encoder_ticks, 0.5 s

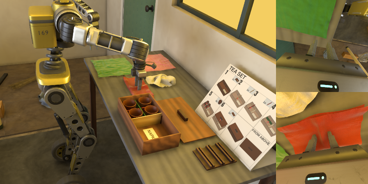R joints 79 29 -112 95 -103 64 70, 418 -114 13, 0 0 -100, 0 -100 0, 37. L joints 91 85 -120 144 66 -73 -27, 237 285 102, 0 0 -100, -100 -2 0, 32. Torso joints 436. Base. Camera -58 -1337 803, 31 79 -53, 94 -32 7
2946,2379,779,3123,875,2779,2845,37,3086,3019,685,3682,2804,1212,1743,32,436,0,0,2048

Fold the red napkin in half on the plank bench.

2945,2378,778,3123,874,2778,2845,31,3086,3018,685,3682,2805,1212,1743,32,436,0,0,2048
